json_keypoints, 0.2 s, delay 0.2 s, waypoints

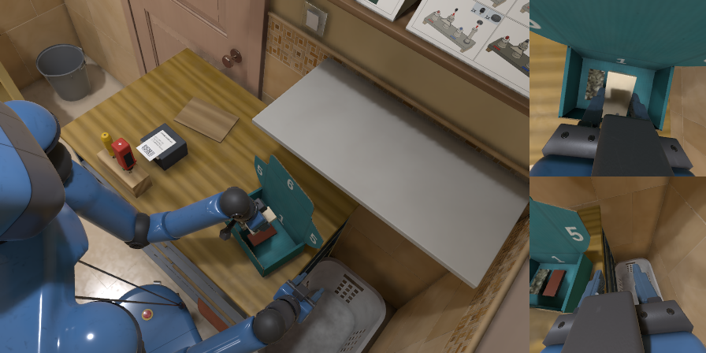R 550 -207 135, 78 25 -57, 31 -95 0, 52. L 527 36 126, 41 3 -91, 8 -100 0, 45. Base. Camera 212 -401 1241, 31 43 -85, 87 -49 7
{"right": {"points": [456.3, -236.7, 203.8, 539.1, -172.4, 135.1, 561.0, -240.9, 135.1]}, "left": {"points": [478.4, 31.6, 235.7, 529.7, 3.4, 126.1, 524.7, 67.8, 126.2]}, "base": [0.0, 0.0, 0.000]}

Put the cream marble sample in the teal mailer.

{"right": {"points": [456.3, -236.9, 204.4, 539.0, -172.5, 135.8, 561.0, -241.0, 135.7]}, "left": {"points": [482.9, -30.6, 208.8, 530.9, -55.9, 98.3, 529.7, -1.2, 98.8]}, "base": [0.0, -0.2, -0.001]}
